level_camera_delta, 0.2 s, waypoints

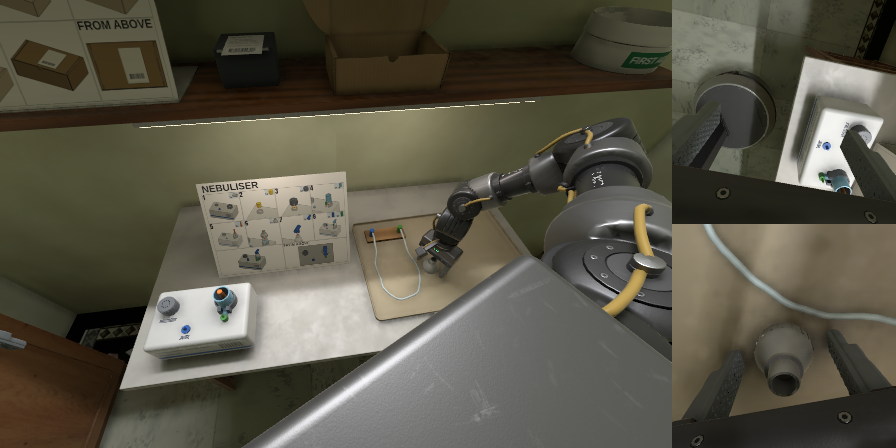R 306 730 439, -1 100 0, -65 -1 76, 76. L -493 428 56, 0 100 0, -10 0 99, 110. Base. Head -31 50. Camera 750, 0 77 64, 100 0 0

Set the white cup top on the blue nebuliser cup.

R500500500500500500464 L500500500 B500500500
